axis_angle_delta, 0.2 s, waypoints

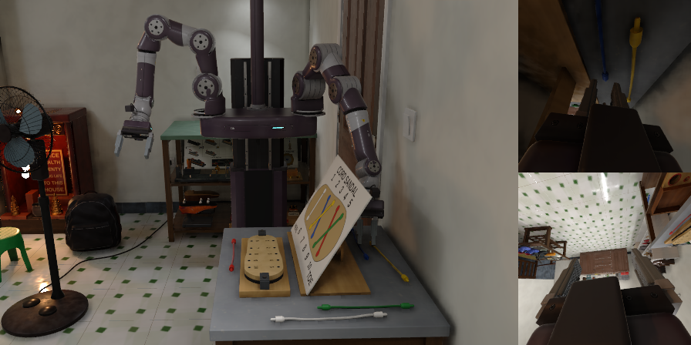R 213 -449 1050, 67 -9 -73, 5 100 -9, 94. L 544 312 850, 49 -10 -87, 20 98 0, 28. Base. Camera 1827 -19 1433, -96 1 -27, 1 100 -1

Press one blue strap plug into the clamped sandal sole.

right position: 0.0 0.0 0.0
left position: 0.0 0.0 -0.1; rotation: -0.56 -0.36 0.75 0.1
base: 0.0 0.0 0.0
